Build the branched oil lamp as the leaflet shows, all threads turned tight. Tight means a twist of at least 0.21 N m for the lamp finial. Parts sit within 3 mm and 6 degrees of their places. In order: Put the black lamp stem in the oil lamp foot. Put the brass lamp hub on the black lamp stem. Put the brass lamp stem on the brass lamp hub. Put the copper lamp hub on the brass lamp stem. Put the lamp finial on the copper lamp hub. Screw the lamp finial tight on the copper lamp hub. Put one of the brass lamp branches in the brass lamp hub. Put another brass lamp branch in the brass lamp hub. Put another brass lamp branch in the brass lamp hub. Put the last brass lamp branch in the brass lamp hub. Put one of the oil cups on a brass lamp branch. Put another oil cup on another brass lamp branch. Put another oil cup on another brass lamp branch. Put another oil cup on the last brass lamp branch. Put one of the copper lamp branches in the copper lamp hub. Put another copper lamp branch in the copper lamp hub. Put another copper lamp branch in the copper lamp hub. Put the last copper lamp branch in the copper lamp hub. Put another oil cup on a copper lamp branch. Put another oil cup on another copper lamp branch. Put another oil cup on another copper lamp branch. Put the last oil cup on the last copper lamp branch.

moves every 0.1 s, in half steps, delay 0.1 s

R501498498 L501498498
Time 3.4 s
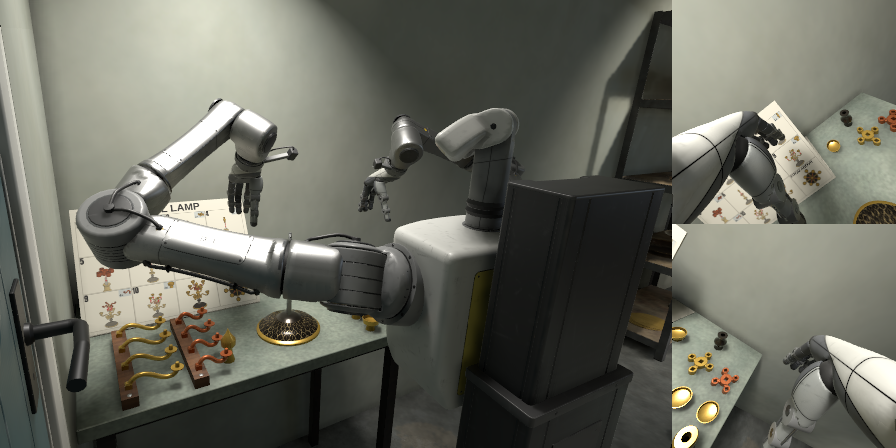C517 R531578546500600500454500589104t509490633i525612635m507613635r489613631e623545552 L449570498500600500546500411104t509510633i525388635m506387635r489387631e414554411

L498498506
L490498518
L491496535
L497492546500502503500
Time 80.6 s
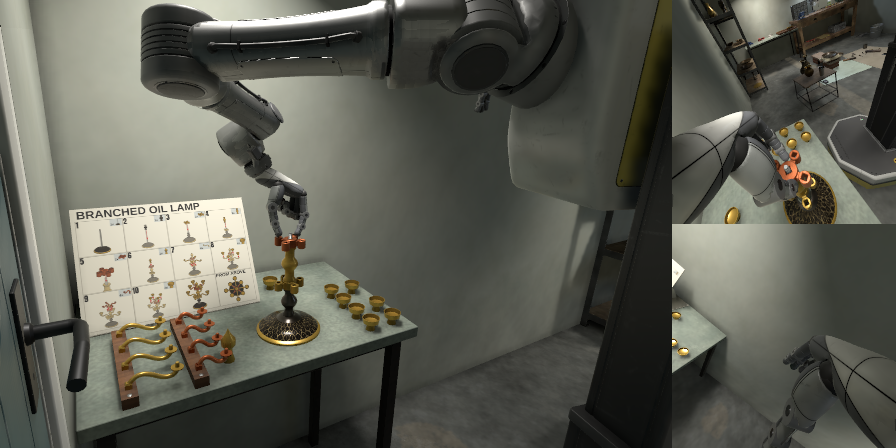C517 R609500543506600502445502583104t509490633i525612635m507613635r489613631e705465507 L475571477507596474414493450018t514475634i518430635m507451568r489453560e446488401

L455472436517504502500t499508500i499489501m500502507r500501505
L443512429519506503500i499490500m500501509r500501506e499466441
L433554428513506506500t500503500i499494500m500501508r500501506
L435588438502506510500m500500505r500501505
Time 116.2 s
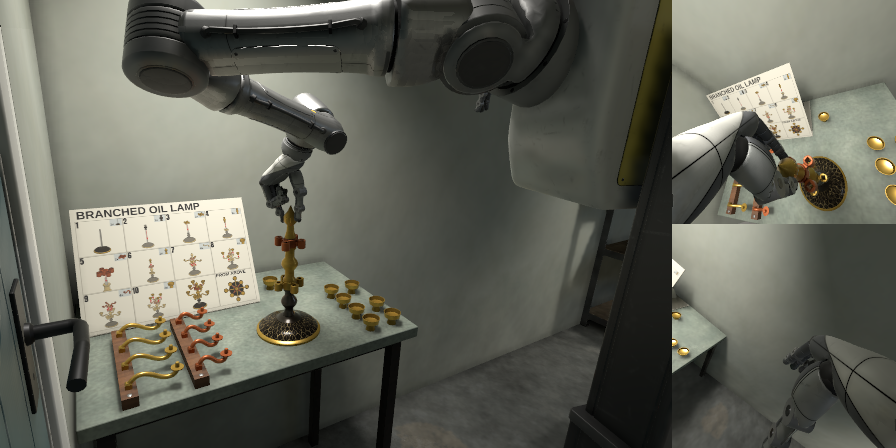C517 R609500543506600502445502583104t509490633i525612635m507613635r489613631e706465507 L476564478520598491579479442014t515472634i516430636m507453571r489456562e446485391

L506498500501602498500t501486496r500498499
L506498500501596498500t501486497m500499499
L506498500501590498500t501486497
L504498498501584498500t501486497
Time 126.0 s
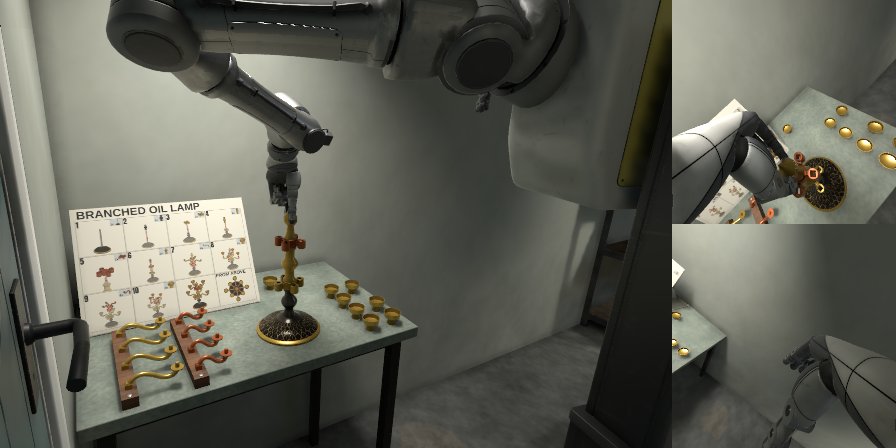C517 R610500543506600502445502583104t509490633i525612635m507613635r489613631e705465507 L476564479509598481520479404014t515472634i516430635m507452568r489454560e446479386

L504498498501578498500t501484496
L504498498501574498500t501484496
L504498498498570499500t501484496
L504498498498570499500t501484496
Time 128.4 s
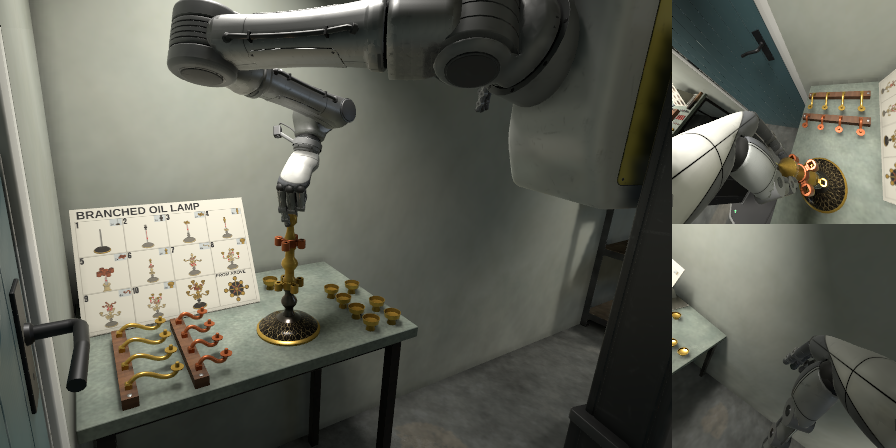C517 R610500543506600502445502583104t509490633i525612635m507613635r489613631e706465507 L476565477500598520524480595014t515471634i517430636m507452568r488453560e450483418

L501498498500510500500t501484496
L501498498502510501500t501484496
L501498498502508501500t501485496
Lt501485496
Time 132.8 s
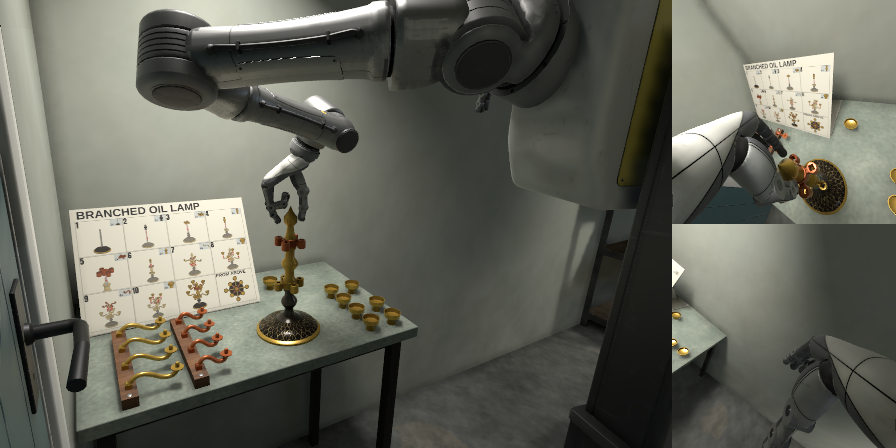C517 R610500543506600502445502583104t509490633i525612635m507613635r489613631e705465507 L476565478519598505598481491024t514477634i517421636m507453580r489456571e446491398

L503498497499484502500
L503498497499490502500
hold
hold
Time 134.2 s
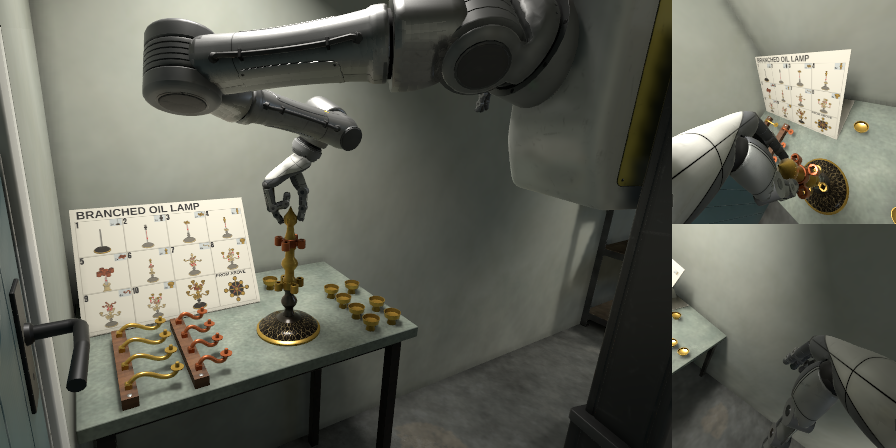C517 R609500543506600502445502583104t509490633i525612635m507613635r489613631e705465507 L475565478518598505598482501017t514475634i516430636m507453580r489456571e447493401

Lt504464486i507535484r500500497
L504498498500508500500t503465487i505534484m500500497r500500497
L503498500501522498500t504465486i503534483m500500497r500500497
L503498500501542498500t504465487m500500497r500500497
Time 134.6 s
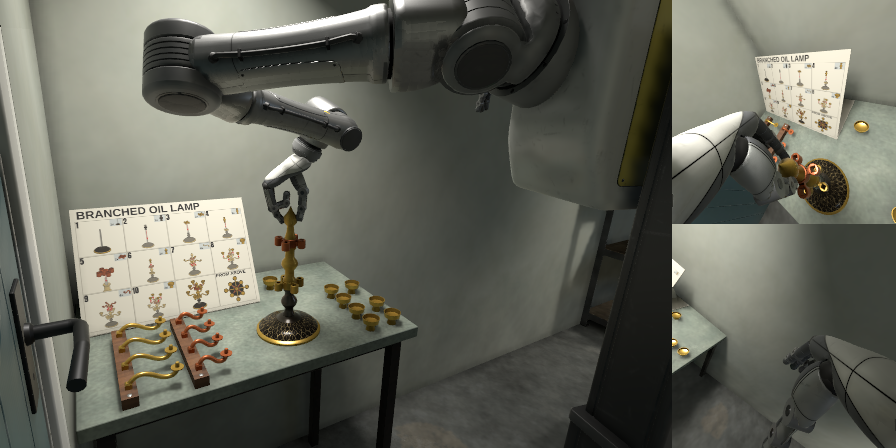C517 R609500543506600502445502583104t509490633i525612635m507613635r489613631e705465507 L476565478518598505598482500013t515472634i517432635m507453576r489456568e447493400

L503498500500562500500t504465487m500500497r500500497
L503498503500582500500t504465487m500500497r500499497
L503498503500596497500t504465487m500500497r500499497
L504498501500604497500t504465487m500500497r500499497e497452455
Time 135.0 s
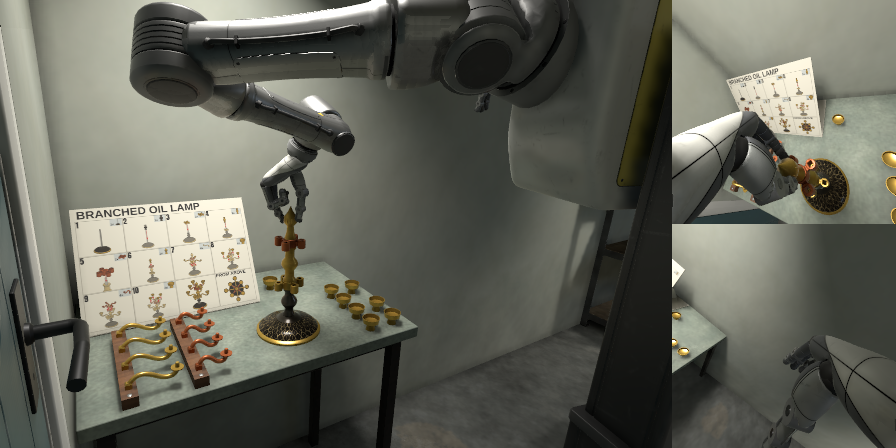C517 R609500543506600502445502583104t509490633i525612635m507613635r489613631e705465507 L476565478518598497590482461013t515472634i517432635m507453572r489456564e446489394

L504498501501608498500t504465487m500500497
L506498500501604498500t504465486m500499498r500499498
L506498500501600498500t504465486i506534484m500499498
L507498498501592498500t504465486m500499499r500498499
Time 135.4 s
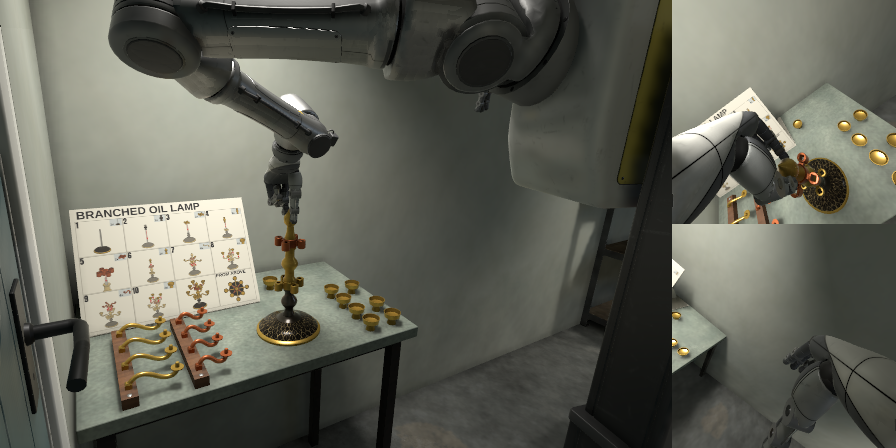C517 R609500543506600502445502583104t509490633i525612635m507613635r489613631e706464507 L476565479512598485540481411013t515472634i517432635m507453569r489455561e446480386

L505498497501584498500t504465486m500499499
L504498498500578497500t504465486
L503498497498574499500t504465486
L504498495500570500500t504465486
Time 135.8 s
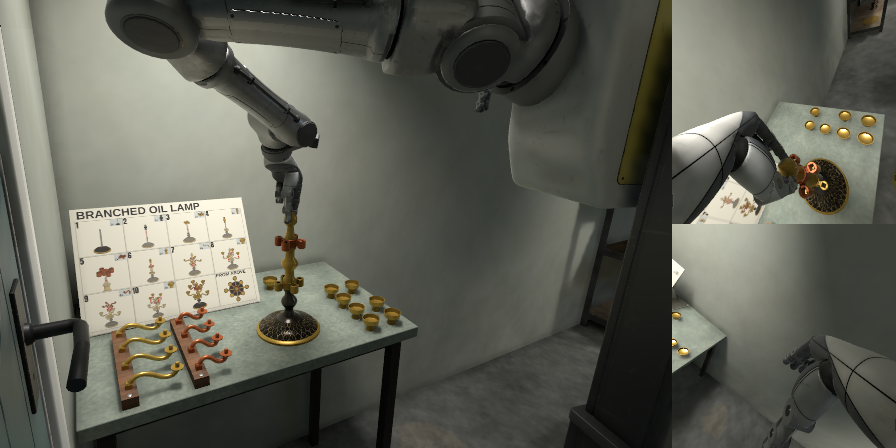C517 R610500543506600502445502583104t509490633i525612635m507613635r489613631e706464507 L477565479502598481482482403014t515472634i516432635m507451568r489453560e446474387

L504498495500570500500t504465486
L503498497498574499500t504465486
L504498495497582500500t504465486e500508548
L502498494497590500500t504465486
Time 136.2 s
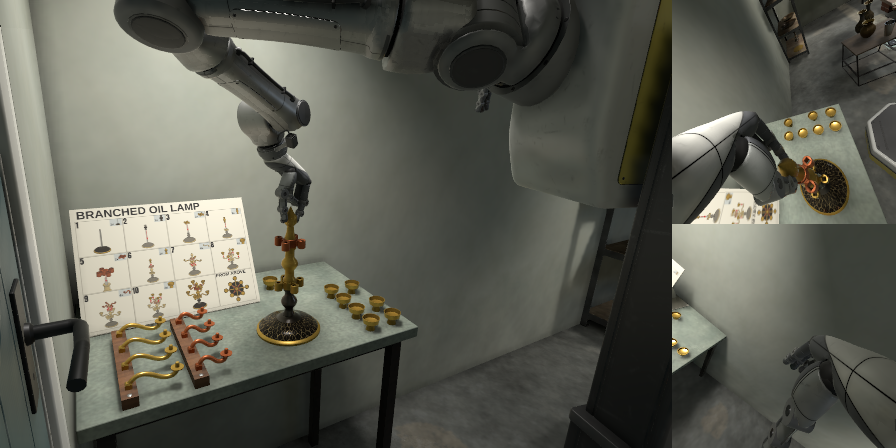C517 R610500543506600502445502583104t509490633i525612635m507613635r489613631e706464507 L477565479492598483437482424014t515471634i516432635m507451567r489453560e446473392

L502498494497598500500t504465486
L502498494498604499500t504465486
L502498494500608500500t504465486e507526568
L501498493499608502500t504465486
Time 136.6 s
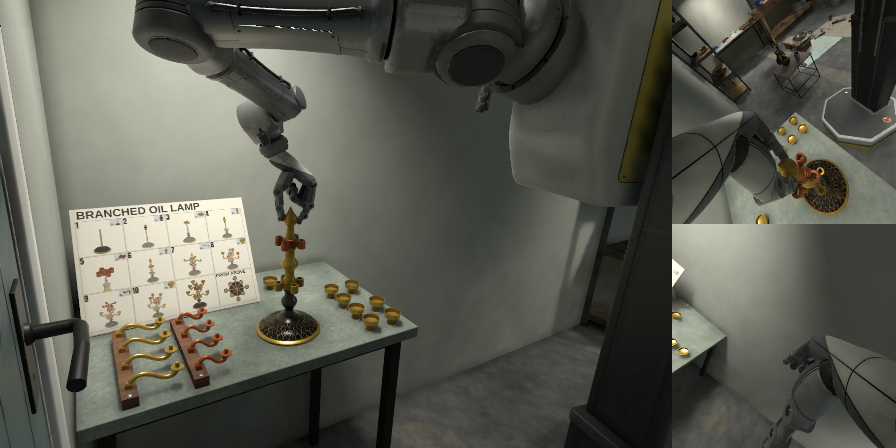C517 R610500543506600502445502583104t509490633i525612635m507613635r489613631e706464507 L477565478483598493402483489014t515471634i516431635m507451567r489453560e447477404

L501498493499608502500t504465486
L500498494499598502500t504465486
L498498496499586502500t503465486e510510546
L498498496497574503500t503465487
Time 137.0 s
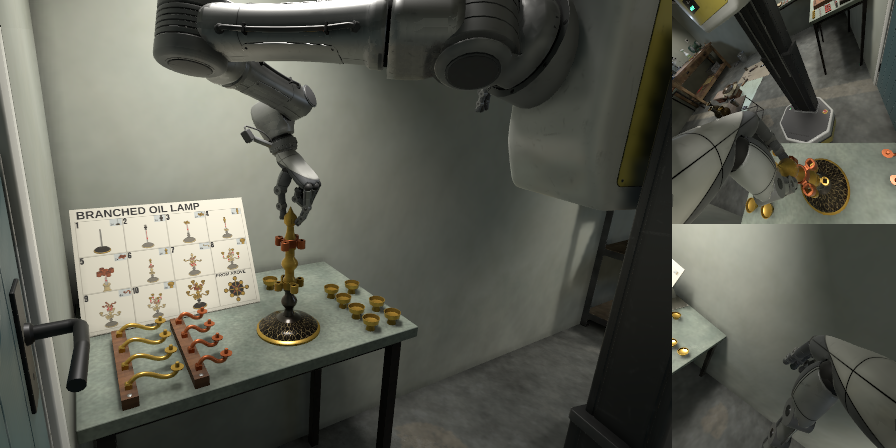C517 R610500543506600502445502583104t509490633i525612635m507613635r489613631e705465507 L477565478483598506415482549014t515471634i516431635m507451567r489453560e448480412

L500498497499566502500t503465487
L500496497499554502500t503465487
L500498497500542503500t503465486
L500498497500540503500t503465486
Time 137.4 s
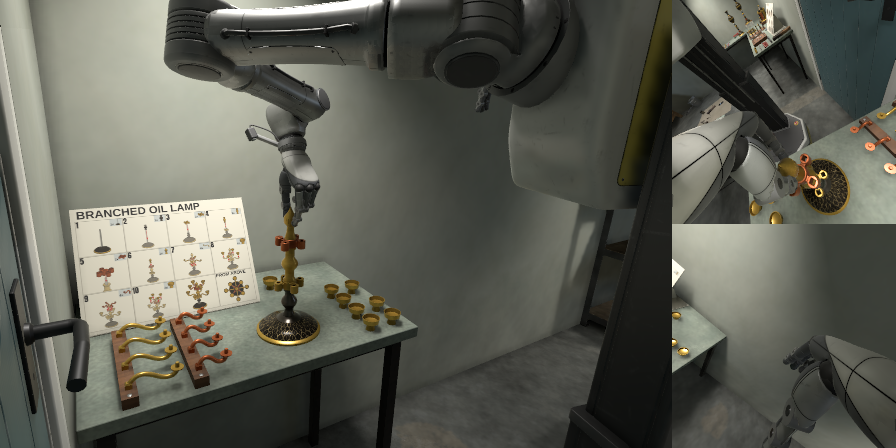C517 R610500543506600502445502583104t509490633i525612635m507613635r489613631e705465507 L477565477487598512445482582014t515471634i516431635m507451567r489453560e449481417

R503498497 L500496497502548501500t503466487
L500498497500550500500t503465486
L500498497500542503500t503465486
L500496497500542503500t503466486i507535483
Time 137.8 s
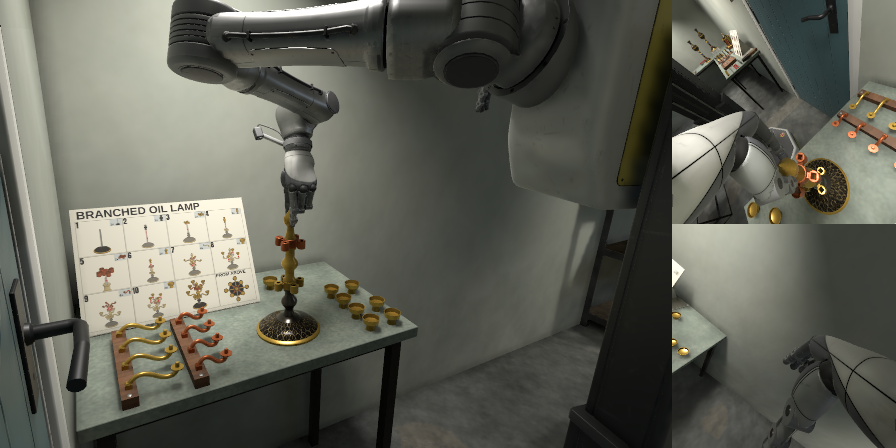C517 R610500543506600502445502583104t509490633i525612635m507613635r489613631e706465507 L477565477491598516472482594014t515471634i516431635m507451567r489453560e450482419

L498496499502550501500t503466486e504498511
L500498497502544501500t503466487
L501496498502524501500t503466487
Lt502466487i507536483
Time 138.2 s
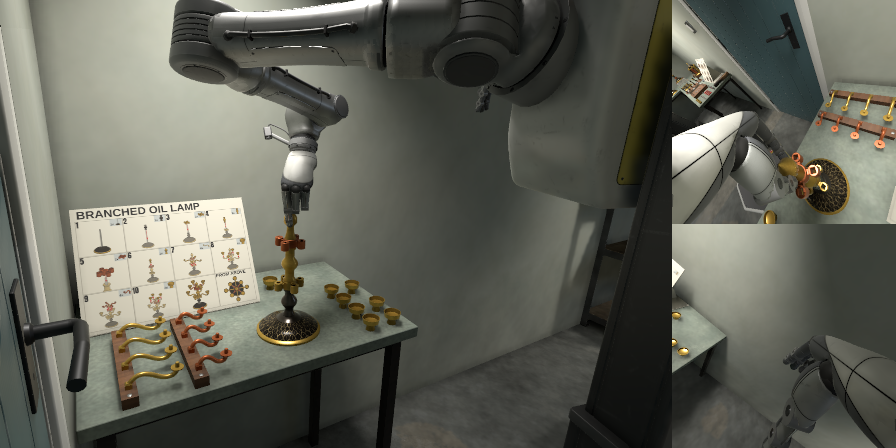C517 R610500543506600502445502583104t509490633i525612635m507613635r489613631e706464507 L476565477496598518501482598013t515471634i516431635m507451567r489453560e450482420

Lt502466487
Lt502466487
Lt502466487
Lt502466487
Lt502466487
Lt502466487
Lt502466487
Lt502466487
Lt502466487
Lt501476492i505526490
L503494497t500493498i501508498
Lt500501500i500499500
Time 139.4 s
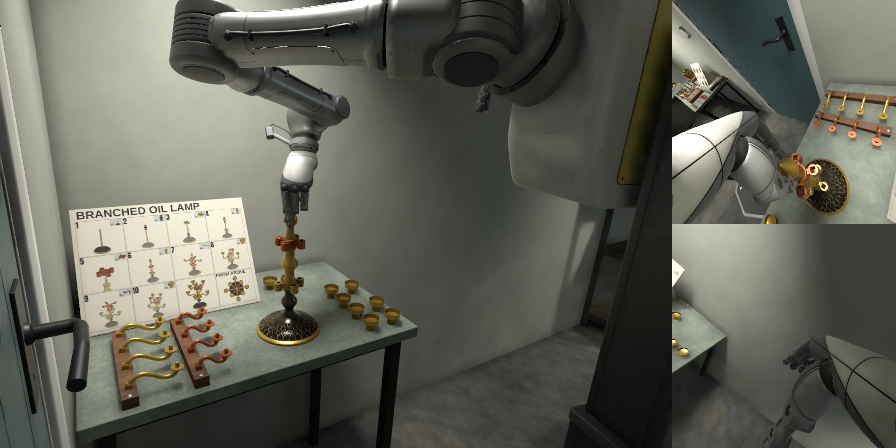C517 R610500543506600502445502583104t509490633i525612635m507613635r489613631e706464507 L476565477496598518503482598014t515471634i517430636m507451567r489453560e450482420

hold
L500492497
L495484496t500501500i500500499
L488478492t500503500i500498500
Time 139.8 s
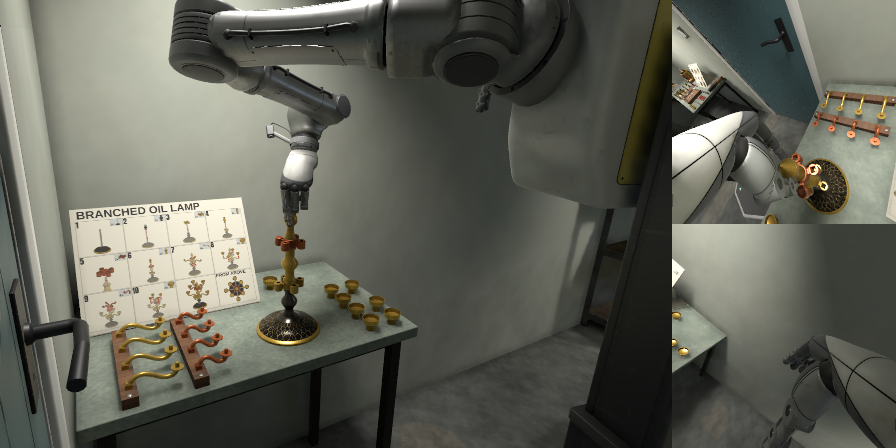C517 R610500543506600502445502583104t509490633i525612635m507613635r489613631e706464507 L476564477496598518505482598017t515473634i516428636m507451567r489453560e450481419

L475484486t499505500i500493500m500500502r500502504
L459498477t499504500i500494500m500501506r500501505
L438518464500494503500t500502500r500501506
L420536451500486506500m500500506r500501506
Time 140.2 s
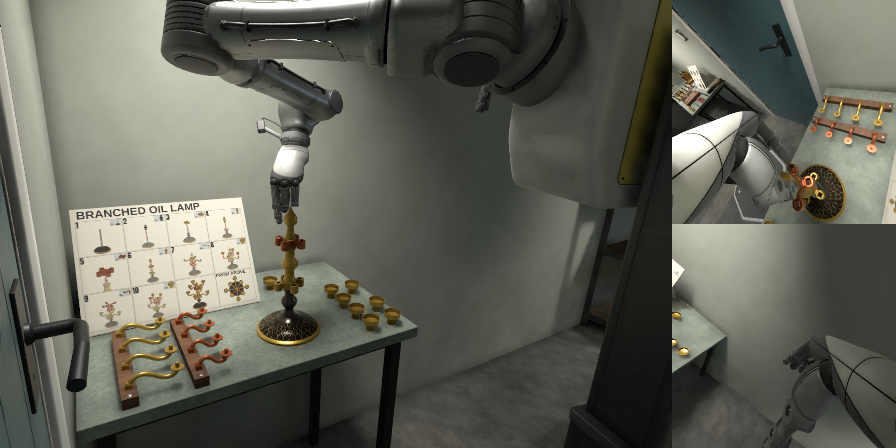C517 R610500543506600502445502583104t509490633i525612635m507613635r489613631e706464507 L470562474496598519505482598023t514477634i516423635m507452571r489454564e449479415

L407556440503476505500t500499500m500500506r500501505
L400570432508468507500m500500506r500502504
L403580426506464508500m500501504r500501503
L409584425504464511500m500500502e496520468
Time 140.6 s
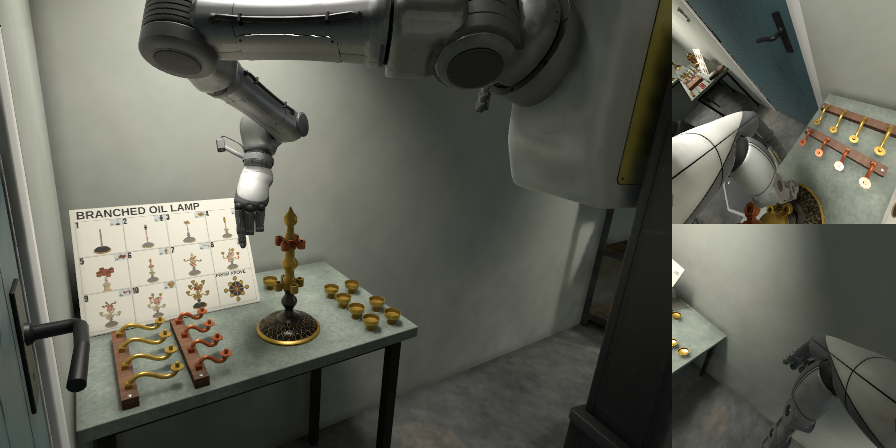C517 R610500543506600502445502583104t509490633i525612635m507613635r489613631e706465507 L450574462489597520487479597023t514476634i516422635m507452578r489456570e446480404

L413588426491462516500m500500501
L419590429481462518500
L425596431473462519500
L430598431471464518500
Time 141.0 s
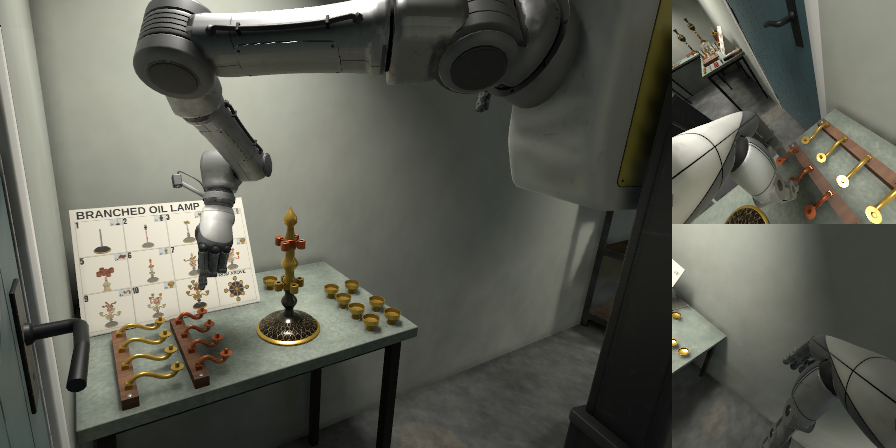C517 R610500543506600502445502583104t509490633i525612635m507613635r489613631e706465507 L432593447475597507464484592023t514476634i516422635m507453580r489456571e446486400

L441594437477472514500
L451584447486482509500
L466566463495492506500
L480546477
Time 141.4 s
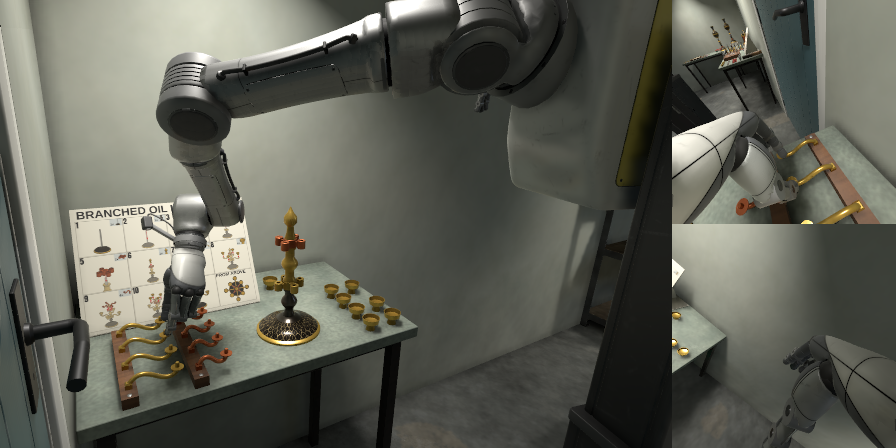C517 R609500543506600502445502583104t509490633i525612635m507613635r489613631e706465507 L419612435469594488449494586023t514476634i516422635m507453580r489456571e450503407

L495522490
hold
hold
hold
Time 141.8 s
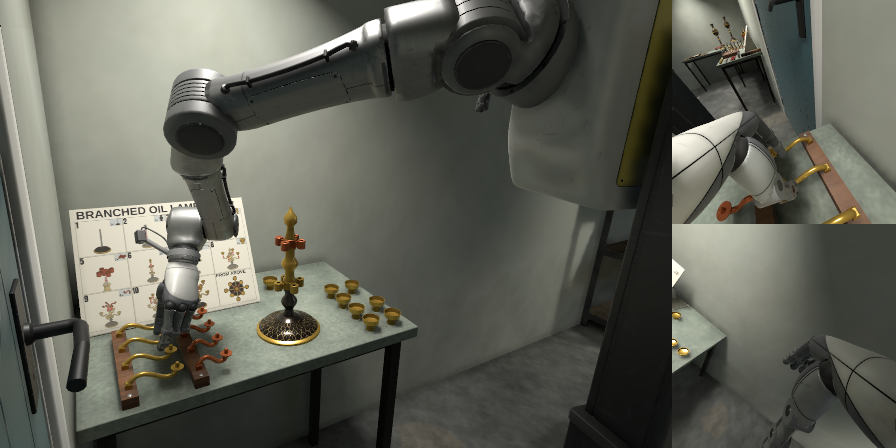C517 R609500543506600502445502583104t509490633i525612635m507613635r489613631e706465507 L417616433468594488449493586023t514476634i516422635m507453580r489456571e451508408

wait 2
L502498501
hold
L503498500
hold
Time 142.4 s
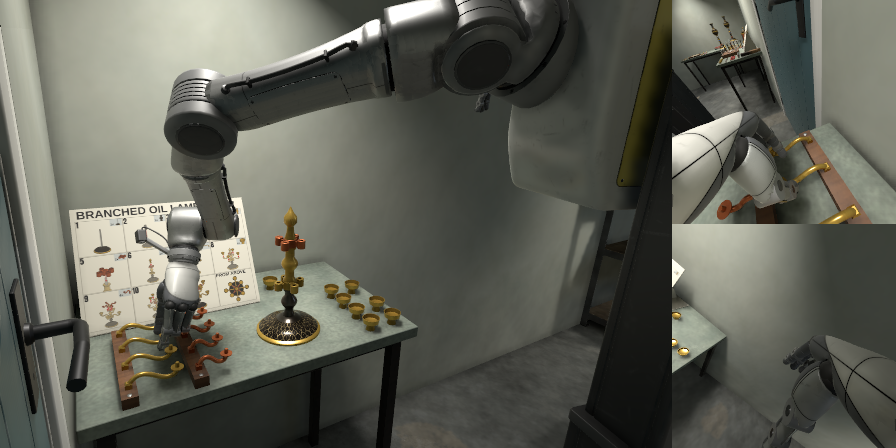C517 R609500543506600502445502583104t509490633i525612635m507613635r489613631e706465507 L417617433468594488449493586023t514476634i516422635m507453580r489456571e451508408

hold
L490514494t500499500i500501500
L476530487500498500500t501495500i500505500
L472536486t501492500i500508500
L476530487t501494500
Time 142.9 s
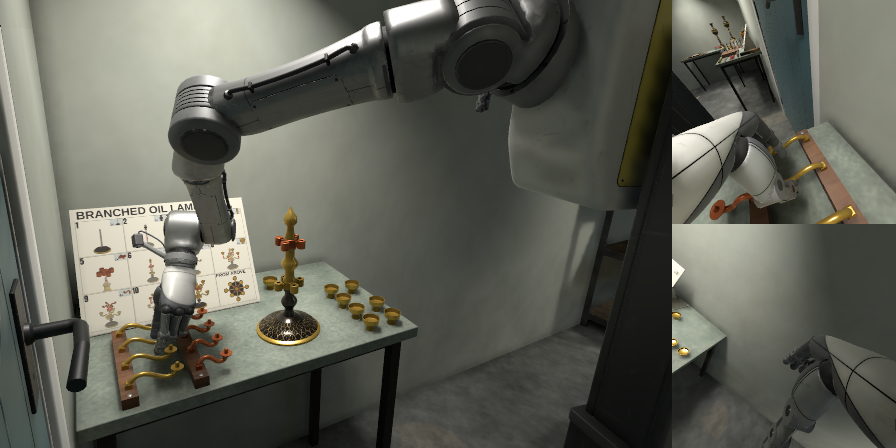C517 R610500543506600502445502583104t509490633i525612635m507613635r489613631e706465507 L415620432468594488448493585021t514475634i516423635m507453580r489456571e453511409

L487520491r500500499
L492510493t500502500i500501500r500501500
Lt500499500i500503500
Lt500497500
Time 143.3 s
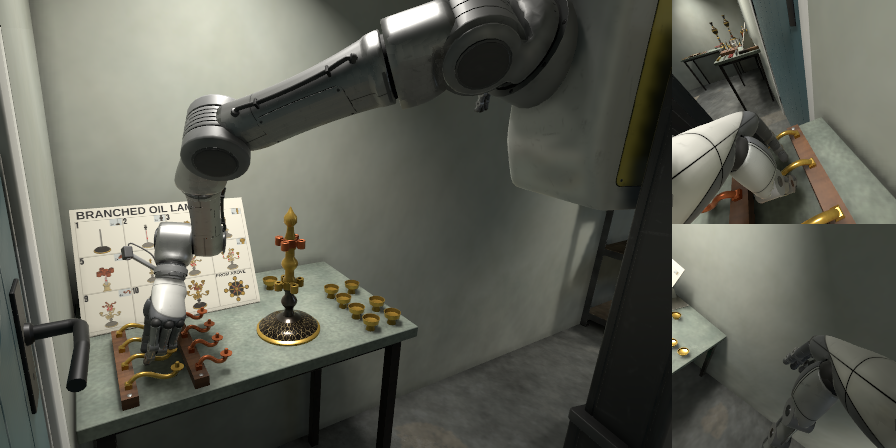C517 R609500543506600502445502583104t509490633i525612635m507613635r489613631e706465507 L411625430468594488448493585012t515469634i516429635m507453580r489456571e455517412

Li500503500
Lt500499500r500499500
hold
Lt500498500i500504500
Lt500497500
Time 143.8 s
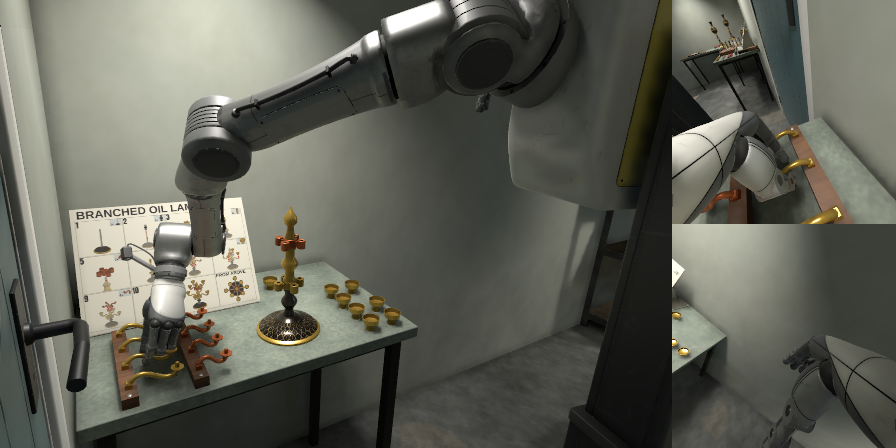C517 R609500543506600502445502583104t509490633i525612635m507613635r489613631e706465507 L411625430468594488448493585009t516467634i517432635m507453580r489457571e455517412

Lt501496500i501505500
Lt501497500i501505500
Lt501497500i501505500
Lt500497500i500505500
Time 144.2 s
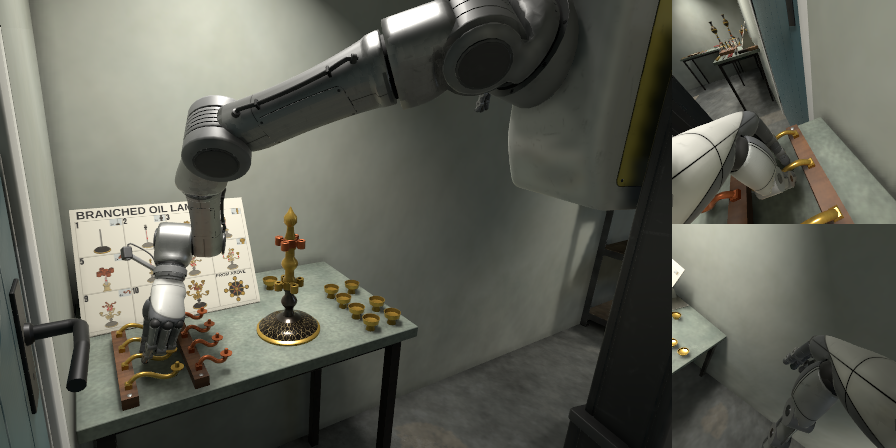C517 R609500543506600502445502583104t509490633i525612635m507613635r489613631e706465507 L411625430468594488448493585002t516463634i517438636m507453580r489456571e455517412

Lt500497500i500504500
Lt500499500i500503499
Lt501492497i502509496m500500498r500500498
Lt501486495i503515494m500500496r500500497
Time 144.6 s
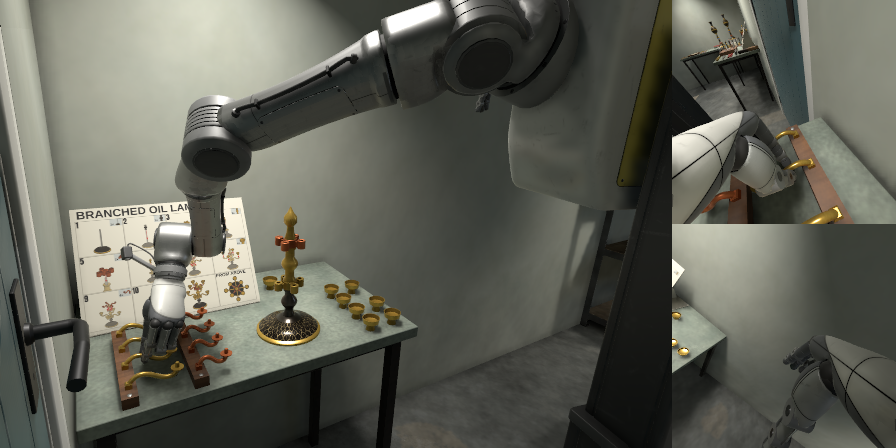C517 R610500543506600502445502583104t509490633i525612635m507613635r489613631e706465507 L411625430468594488448493585000t516463634i517440636m507453580r489456571e455517412

Lt501484494i503516493r500500497
L503496500t501484495i502516494m500500497r500500497
L503494500t501485495m500500497r500500497
L503490500t501485495m500500497r500500497e501492508
